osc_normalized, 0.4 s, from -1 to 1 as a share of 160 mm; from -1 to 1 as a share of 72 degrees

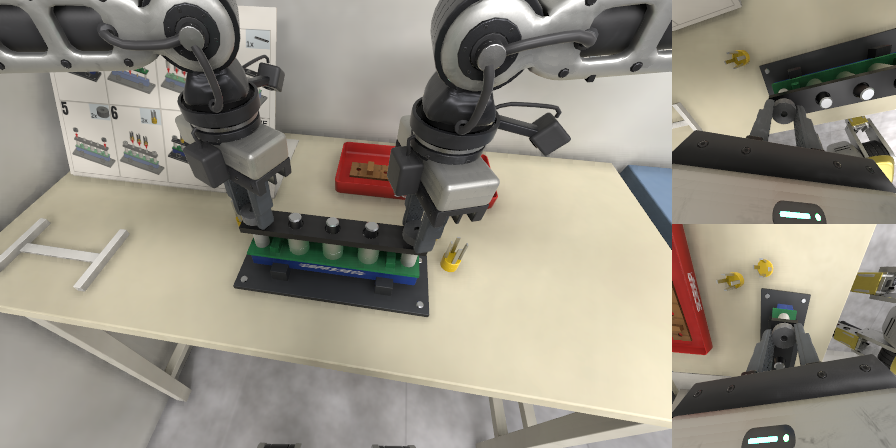R 351 -94 971, 0 0 -100, -98 -20 0, 29. L 380 109 971, 0 0 -100, -58 -81 0, 29. Base. Head 1 49. Camera 118 1 1250, 65 1 -76, 1 -100 0

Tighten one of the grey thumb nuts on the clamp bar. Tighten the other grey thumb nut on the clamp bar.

[-0.002, -0.001, -0.001, 0.000, 0.001, -0.023, 0.99, 0.000, 0.000, 0.000, 0.000, 0.000, -0.025, 0.97, 0.000, 0.000, 0.000, 0.000, 0.000]
